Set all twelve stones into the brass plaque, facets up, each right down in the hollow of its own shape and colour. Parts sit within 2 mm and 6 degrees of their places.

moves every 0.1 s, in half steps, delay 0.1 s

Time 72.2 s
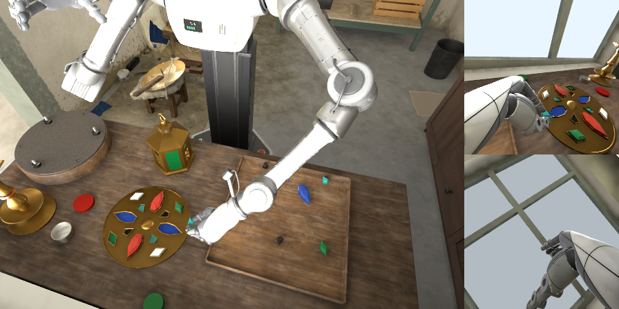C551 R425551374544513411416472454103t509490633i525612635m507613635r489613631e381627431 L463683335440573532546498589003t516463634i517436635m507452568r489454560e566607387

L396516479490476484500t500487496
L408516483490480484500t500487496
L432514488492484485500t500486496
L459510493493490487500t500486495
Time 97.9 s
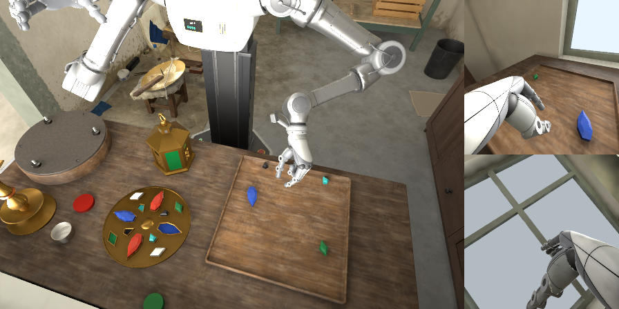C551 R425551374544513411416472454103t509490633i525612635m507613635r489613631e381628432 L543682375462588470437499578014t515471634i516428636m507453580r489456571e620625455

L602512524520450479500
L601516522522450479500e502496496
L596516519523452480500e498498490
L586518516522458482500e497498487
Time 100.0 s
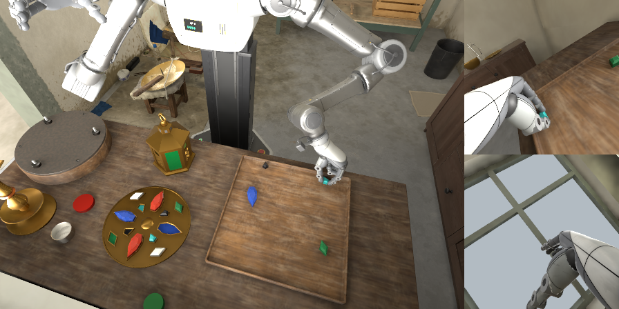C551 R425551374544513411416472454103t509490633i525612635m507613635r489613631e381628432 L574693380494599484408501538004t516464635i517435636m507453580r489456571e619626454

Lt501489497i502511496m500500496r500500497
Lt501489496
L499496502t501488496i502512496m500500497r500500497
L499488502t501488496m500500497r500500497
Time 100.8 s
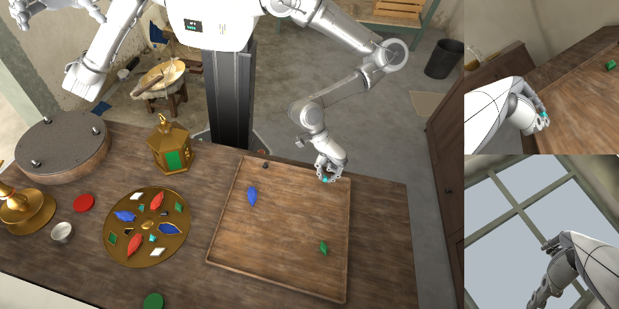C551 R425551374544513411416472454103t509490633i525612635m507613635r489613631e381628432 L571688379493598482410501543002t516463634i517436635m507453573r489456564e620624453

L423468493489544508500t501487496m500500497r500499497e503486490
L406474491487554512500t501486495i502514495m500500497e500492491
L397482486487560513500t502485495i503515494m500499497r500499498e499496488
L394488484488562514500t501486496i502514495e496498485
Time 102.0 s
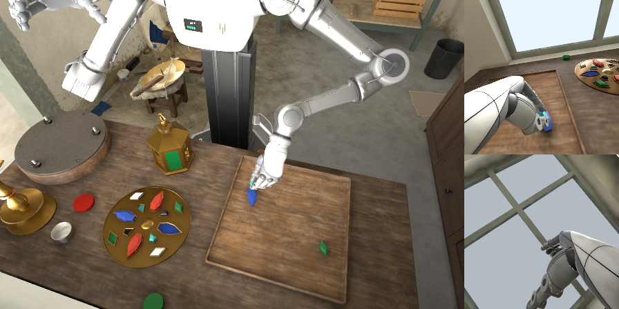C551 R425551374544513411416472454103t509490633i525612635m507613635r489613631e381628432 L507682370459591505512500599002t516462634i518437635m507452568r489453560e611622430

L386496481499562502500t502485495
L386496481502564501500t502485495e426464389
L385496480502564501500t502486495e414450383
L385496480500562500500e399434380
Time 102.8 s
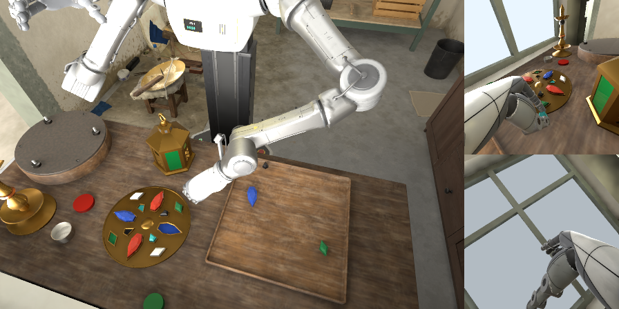C551 R425551374544513411416472454103t509490633i525612635m507613635r489613631e381627431 L461683363479591535585500552002t516462634i517437635m507452568r489453560e569600386

L383500484483560494500t501486495i502514495e340488453
L384508491480562495500t502485495i502514495e352538479
L386512494481562497500e350560496
L395516494482558500500e354556509
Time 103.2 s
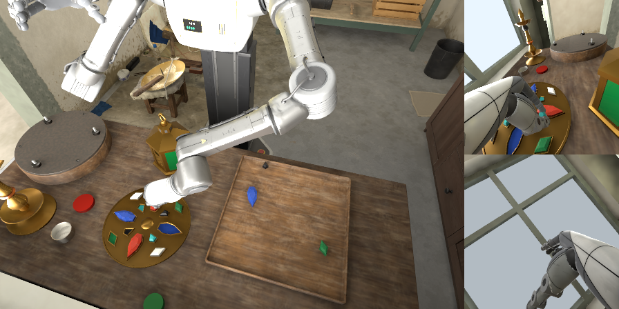C551 R425551374544513411416472454103t509490633i525612635m507613635r489613631e381627431 L438685359496596529599501511002t516462634i517437635m507452568r489453560e538602380

L409518494482550500500
L437516497484536501500
L462510499486522502500
L485504499490510502500
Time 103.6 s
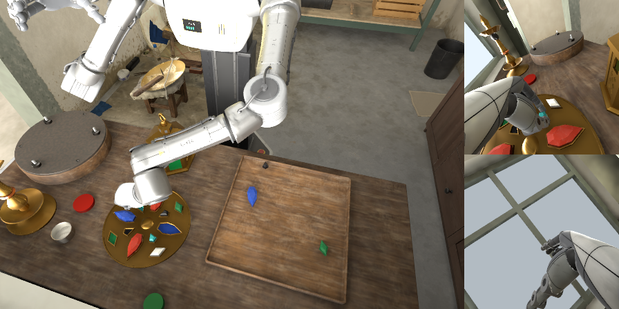C551 R424551374544513411416473454103t509490633i525612635m507613635r489613631e381627431 L423688358502598519599501483002t516462634i518437635m507452568r489453560e517609383

hold
hold
hold
hold
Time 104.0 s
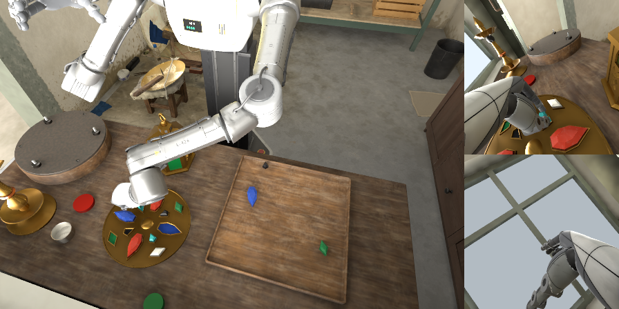C551 R424551374544513411416472454103t509490633i525612635m507613635r489613631e381627431 L423689357502598517598501482002t516462634i518437635m507452568r489453560e516609383

hold
L503506504
L503514504497498501500
L503518504
L504514502
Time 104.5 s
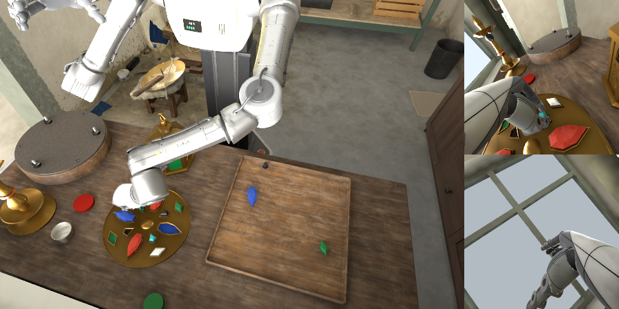C551 R424551374544513411416472454103t509490633i525612635m507613635r489613631e381627431 L423691357502599516599501483002t516462634i518437635m507452568r489453560e517610384

L503512504
L501508503
hold
hold
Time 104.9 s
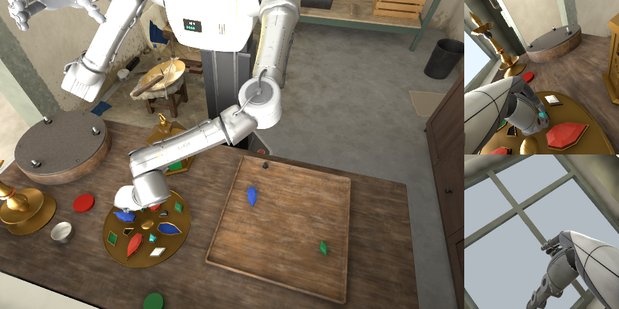C551 R425551374544513411416472454103t509490633i525612635m507613635r489613631e381627431 L423693358502599516599501483002t516462634i518437635m507452568r489453560e516612384

hold
hold
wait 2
Lt502488496i501512496
L503498504t501495499i501505499
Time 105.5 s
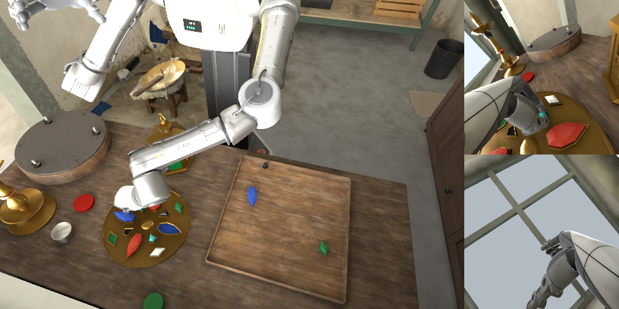C551 R424551374544513411416472454103t509490633i525612635m507613635r489613631e381628432 L423693358502599516599501483002t516462634i518437635m507452568r489453560e516612384

Lt500501500i500499500
hold
Lt500501500
Lt500501500i500499500
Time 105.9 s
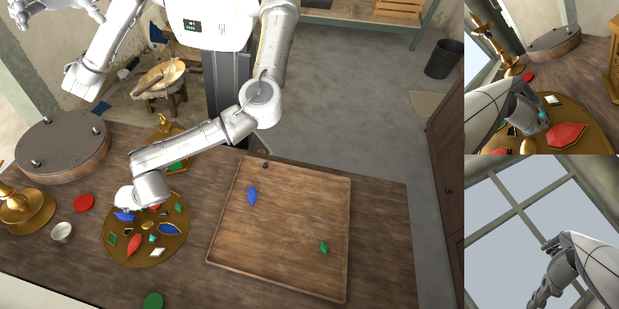C551 R424551374544513411416472454103t509490633i525612635m507613635r489613631e381628431 L423693358502599516599501483004t516464634i518435636m507452568r489453560e516612384

Lt500502500i500498500
Lt499504500i499496500
Lt499504500i499496500
Lt500502500i500498500
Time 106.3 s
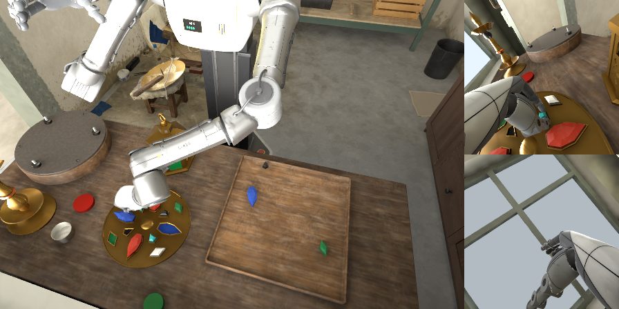C551 R424551374544513411416472454103t509490633i525612635m507613635r489613631e381627431 L423693358502599516599501483009t516467634i517432636m507452568r489453560e516612384

L501492503i500499500m500502504r500502505
L501486503m500503505r500503507
L510476498500496500500t499503500i499497500m500501508r500503507
L522468496497488501500t499505500i499495500m500500504r500501506e537472485
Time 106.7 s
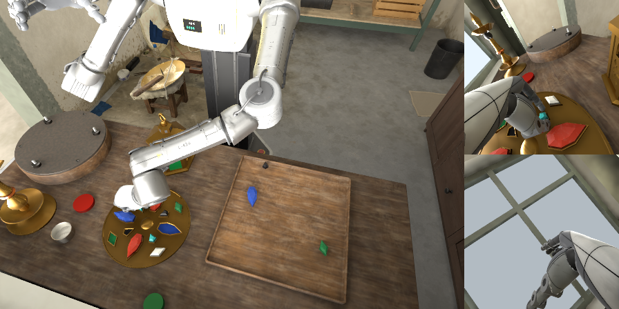C551 R424551374544513411416472454103t509490633i525612635m507613635r489613631e381627431 L423692358502599516599501483009t516468634i517430636m507454572r489456566e518610384

L546464489493474501500m500500503e570454477
L571466484488460501500m500500502r500500503e599436476
L589470480488450501500m500500502
L594478482489446499500m500500502
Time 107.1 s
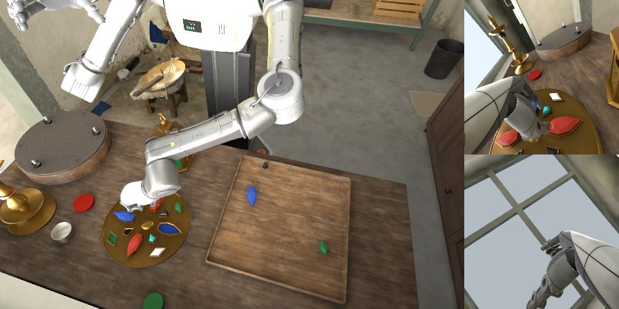C551 R424551374544513411416472454103t509490633i525612635m507613635r489613631e381628431 L434685354499599510600501504017t515473634i516425636m507454576r489456571e536597379

L595486485489444499500m500500502
L598494487487442498500m499500502
L605496479487436495500
L608498472487434494500m500499502
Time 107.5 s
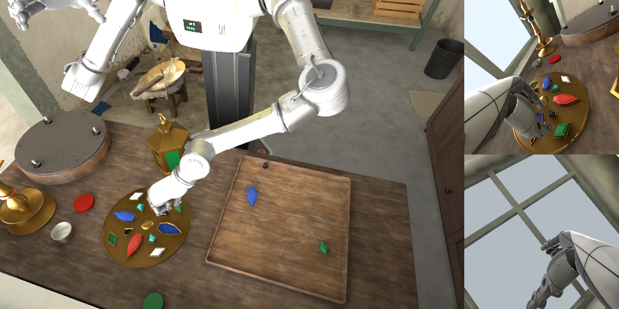C551 R425551374544513411416472454103t509490633i525612635m507613635r489613631e381628431 L454682350498600501590502543017t515473634i516425636m507454579r489456571e561604384

L607500471487434491500
L604502472488434489500m500499501
L605502470488434487500
L606502468491434487500e527514518
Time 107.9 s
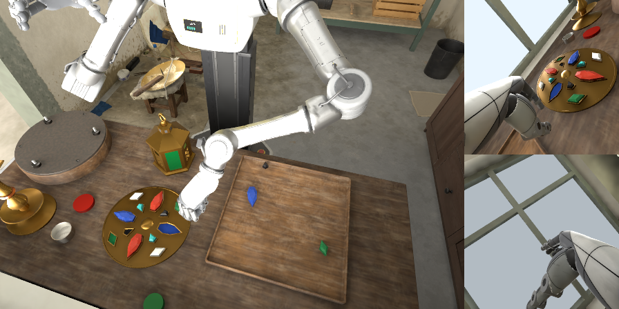C551 R425551374544513411416472454103t509490633i525612635m507613635r489613631e381628431 L476682344505600493561503579017t515473634i516425636m507453580r489456571e574612391

L607500471492434485500e516510513
L607500469493432483500e508506506
L607502471496434482500e501506503
L606500468498434481500e494506499
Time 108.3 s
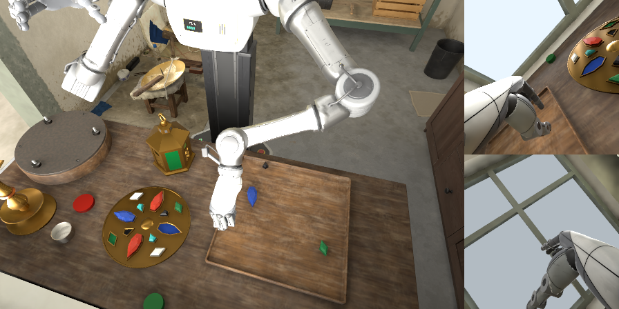C551 R425551374544513411416472454103t509490633i525612635m507613635r489613631e381628431 L498682338517598493520504598017t515473634i516425636m507453580r489456571e578612394

L607500466500434482500e488506496
L606502468503432481500e485506495
L608504467505432482500e481506493
L608506467506434483500e478508491
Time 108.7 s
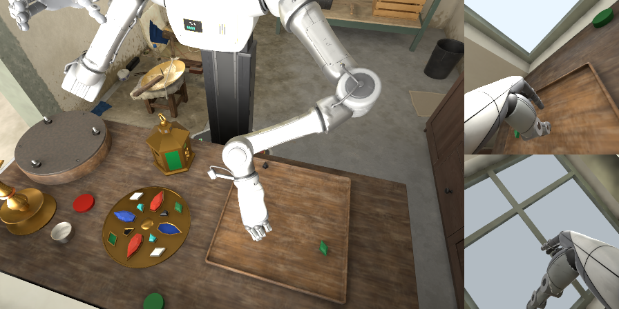C551 R425551374544513411416472454103t509490633i525612635m507613635r489613631e381628431 L520682331528596504475503597017t515473634i516425636m507453580r489456571e577613393

L608510467506434483500e471510490
L609514470510434485500e464512486
L607516469512436486500
L599518472511440488500
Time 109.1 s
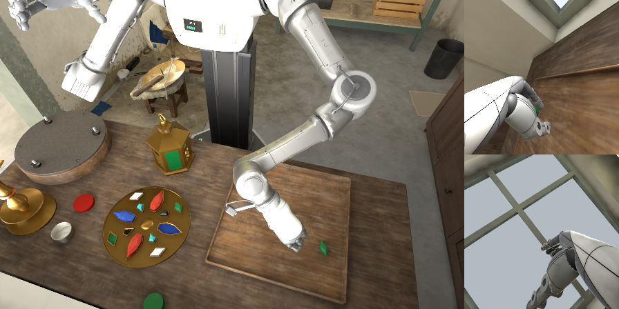C551 R425551374544513411416472454103t509490633i525612635m507613635r489613631e381628431 L542685325531592523435503575017t515473634i516425636m507453580r489456571e572614392

L585516478510448489500
L560514488508464493500
L536510496504478496500
hold
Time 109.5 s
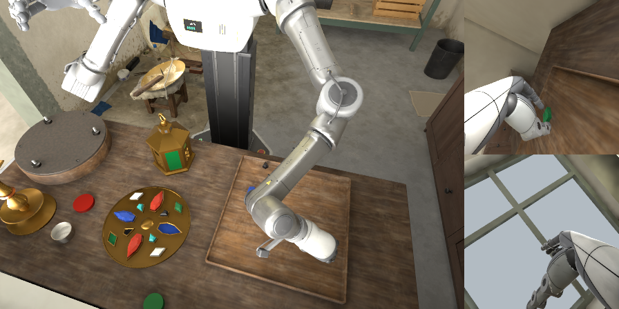C551 R425551374544513411416472454103t509490633i525612635m507613635r489613631e381627431 L558688320527589538414504552017t515473634i516425636m507453580r489456571e564617390

L504500504501496498500
hold
hold
hold
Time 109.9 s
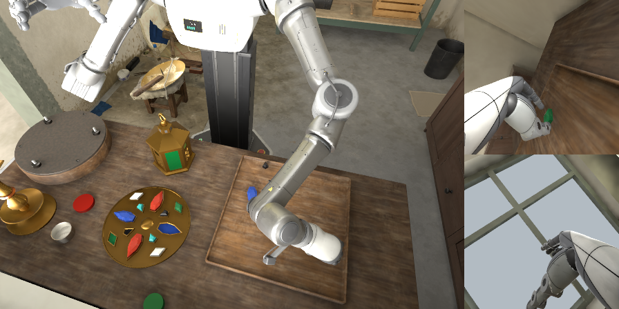C551 R425551374544513411416472454103t509490633i525612635m507613635r489613631e381627431 L559689320526588539413504549017t515473634i516425636m507453580r489456571e563617389

L498496504
hold
L498496504
hold
L498498504
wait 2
L503500508
L511506514
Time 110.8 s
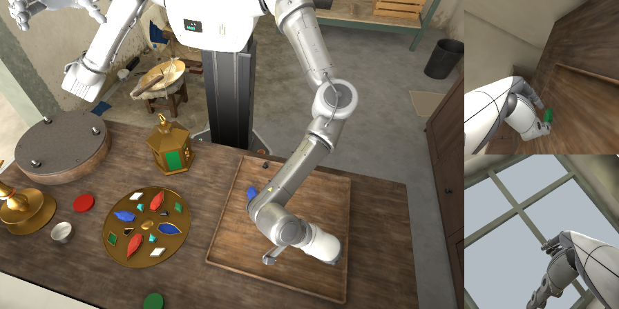C551 R425551374544513411416472454103t509490633i525612635m507613635r489613631e381628431 L559689320526588539413504549017t515473634i516425636m507453580r489456571e564617390

L512512515
L510516512i500502500
L505512507t501496500i500505500
L501508503i500506500
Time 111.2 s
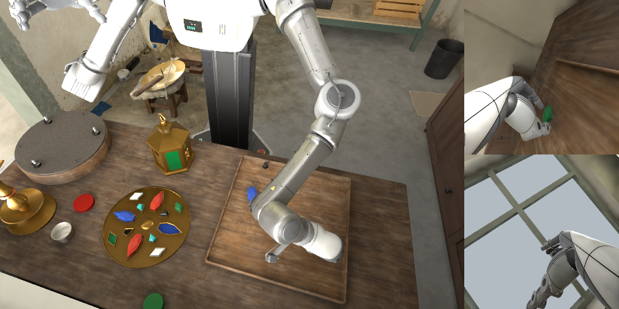C551 R425551374544513411416472454103t509490633i525612635m507613635r489613631e381628431 L561692323526588539413504549017t515473634i516426636m507453580r489456571e566619391

L499502502t501496500i500506500
Lt500497501i500506500
Lt500497500
Lt501496500
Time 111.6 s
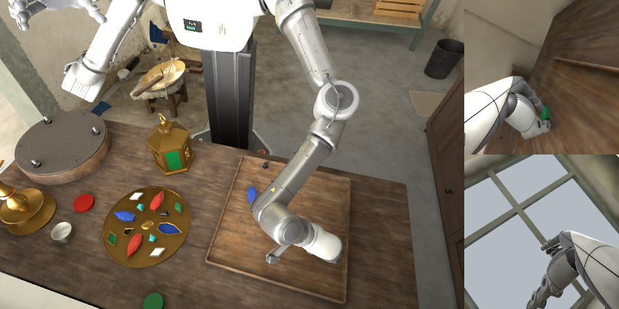C551 R425551374544513411416472454103t509490633i525612635m507613635r489613631e381628431 L561693322526588539413504549010t515469635i516433636m507453580r489456571e565619391

Li501504499
Lt501491498i502510497m500500498r500500498
Lt501485496i502515495m500500496r500500497
L500492504t501484495i502514495r500500497
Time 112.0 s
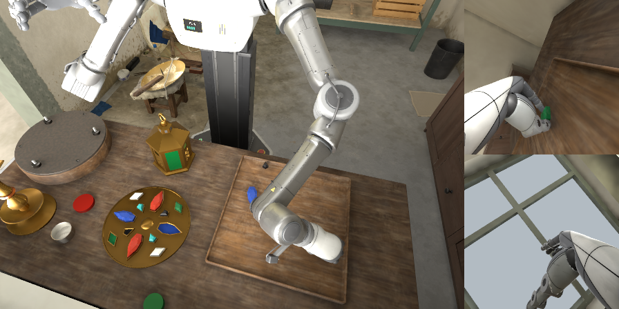C551 R425551374544513411416472454103t509490633i525612635m507613635r489613631e381628431 L561693322526588539413504549008t515468635i517435636m507453579r489456570e565619391

L500484504t502483495i502514495m500500497r500500497
L489472504500506500500t501487497i502511497m500500497r500500497
L471464503500514500500t501492498i501507498m500500497r500500497e505480494
L445462508500526500500t501493498m500500497r500499497e504478493
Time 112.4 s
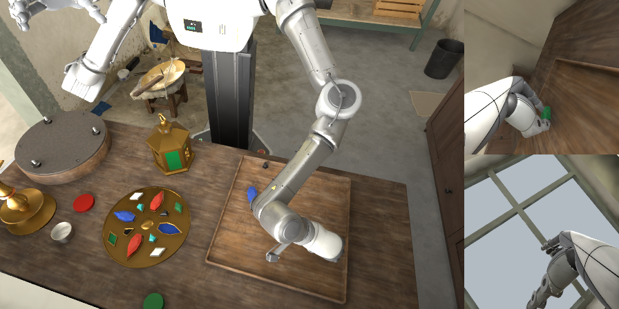C551 R425551374544513411416472454103t509490633i525612635m507613635r489613631e381628431 L560689323527588539414504552007t516467634i517435636m507453575r489456566e568617391

L421466510500538500500t501493498i501507498m500500497r500499497e499482493
L401472510500548500500m500500497
L389478511500554500500t501491498r500499499
L384484513500556500500t501489497i501509497m500499498r500499499
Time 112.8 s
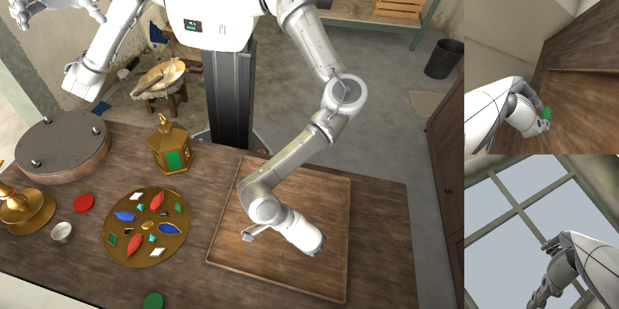C551 R425551374544513411416472454103t509490633i525612635m507613635r489613631e381628431 L543683324538588529433504574008t515468634i517435636m507453571r489455563e567614390

L384492513500556500500t501487497i501511497m500499498r500499498e471496487
L384496513502556501500t502486496i502513496m500499498r500499498e466498487
L384496513502556501500t502484495i503514495m500500498e466494487
L385498514501558503500t501486496i502514495
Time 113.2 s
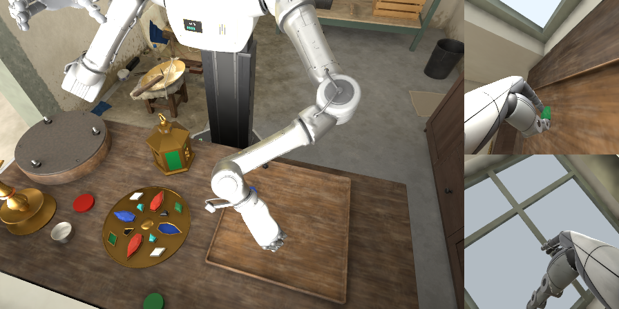C551 R425551374544513411416472454103t509490633i525612635m507613635r489613631e381627431 L520682325546588512468504595008t516467634i517435636m507451569r489454561e562613387

L386498512499558502500t502487497i502513496m500500499
L387500515499558502500t502486496
L388498513499556502500e462496490
L388498513499558502500t502487497e462488487
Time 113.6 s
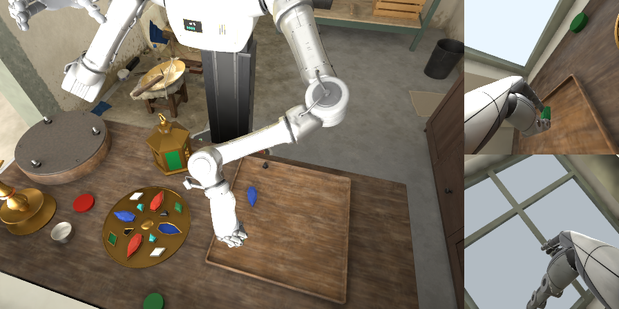C551 R425551374544513411416472454103t509490633i525612635m507613635r489613631e381627431 L496682327547588492509504600008t516467634i517435636m507451568r489454561e555613385

L389498511502558501500t501488497i501512496
L389498511502558501500t501489497i501511496
L392498510501556503500t502490497i501510497
L392498510499558502500i501509497e461494494
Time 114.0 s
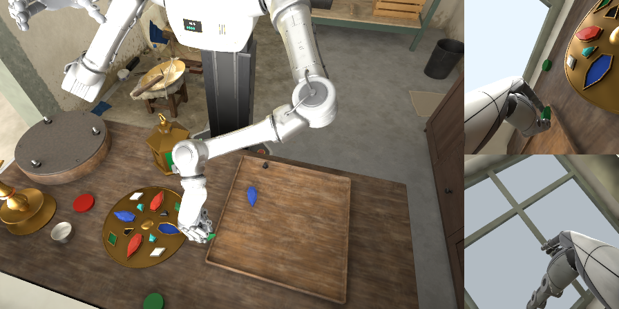C551 R425551374544513411416472454103t509490633i525612635m507613635r489613631e381628431 L473682328541588475548503588008t516467634i517435636m507451568r489454561e547611383

L392498510499558502500t502489497i502510497e457488492
L392498510501558503500t502487497i502512496e456490494
L392500510501558503500t502485496i502514495e453496496
L393502509501558503500t502485496e445496497
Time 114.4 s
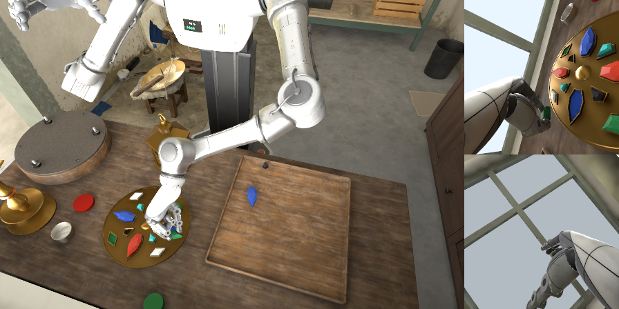C551 R425551374544513411416472454103t509490633i525612635m507613635r489613631e381627431 L450682330527588461579503561008t516467634i517435636m507451568r489454561e537609382

L394506507501558503500t502486496e440492499
L394510507501558503500t502486496i502513496e430492501
L394514507501558503500e419490504
L401518506501554503500e409488508
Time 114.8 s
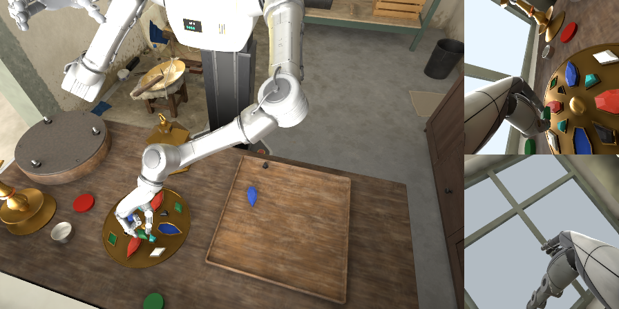C551 R425551374544513411416472454103t509490633i525612635m507613635r489613631e381628431 L426684331509588454597503524008t516467634i517435636m507451568r489454561e523607382

L411518504501550503500e404482512
L432514502501538503500e414482515
L454508502498524504500e432484515
L478502500499512502500e456490512
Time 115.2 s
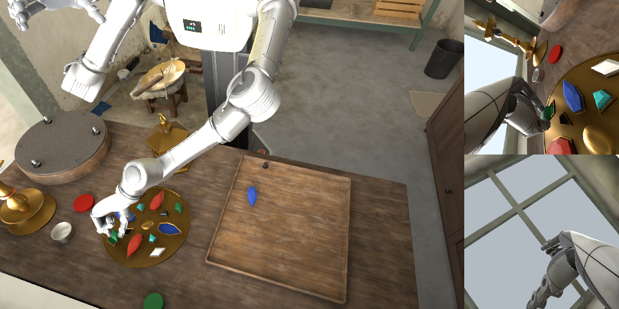C551 R424551374544513411416472454103t509490633i525612635m507613635r489613631e381627431 L409688332494588454600503493007t516467634i517435636m507451568r489454561e507603384

Lt502488497i502512496e481500506
Lt502489498i502510497
Lt501493498i501507498
Lt501494499i500506499m500500502r500500501
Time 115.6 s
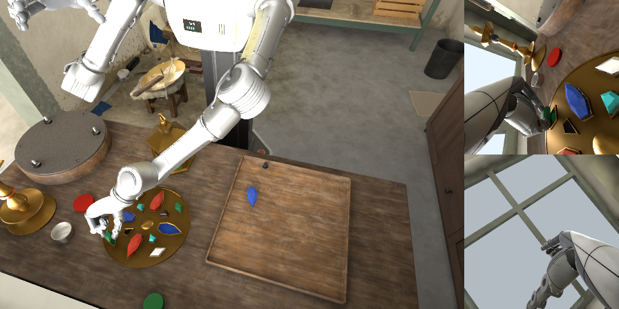C551 R424551374544513411416472454103t509490633i525612635m507613635r489613631e381627431 L407689331492588454599504489008t516467635i517435636m507451568r489454561e505603384

Li500505499m500501503r500501502
Lm500501504r500501503
L504498504t501495499i501506498
Lm500500502r500501502
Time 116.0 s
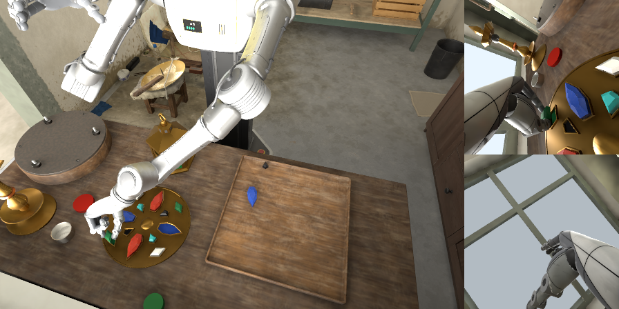C551 R424551374544513411416472454103t509490633i525612635m507613635r489613631e381627431 L407689331492588454599504489008t516468635i517434636m507453571r489455563e506603384

hold
hold
L502504505501496503500
L502512505500492504500
